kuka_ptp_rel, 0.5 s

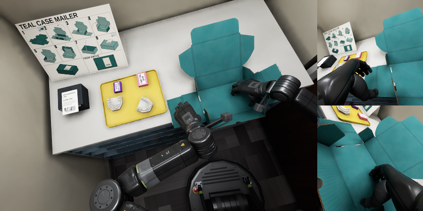R joints 41 20 -49 89 38 -74 11, 493 -50 883, -12 -5 -99, 81 58 -12, 71, tips 15 4 125, 21 90 125, 4 90 125, -12 90 121, -27 91 108. L joints 54 55 -72 129 23 -84 104, 433 196 975, 20 -22 -95, -88 -46 -8, 52, tips 15 -14 125, 21 -80 125, 4 -81 125, -12 -81 122, -28 -83 109. Torso joints 378. Base. Camera 235 286 1704, 33 5 -94, -13 -99 -10

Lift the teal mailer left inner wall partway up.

R: GRIP(77.2)
R: SET_middle({middle_x 0.4, middle_y 0.5, middle_z 1.0})
L: PTP_REL {A1 -10.61, A2 6.61, A3 3.35, A4 4.50, A5 -9.22, A6 10.42, A7 20.48}
L: GRIP(50.8)
L: SET_index({index_x 0.0, index_y 1.2, index_z 0.0})
L: SET_middle({middle_x 0.0, middle_y 1.1, middle_z 0.0})
L: SET_ring({ring_x 0.0, ring_y 1.1, ring_z 0.0})
L: SET_little({little_x 0.0, little_y 1.0, little_z 0.0})
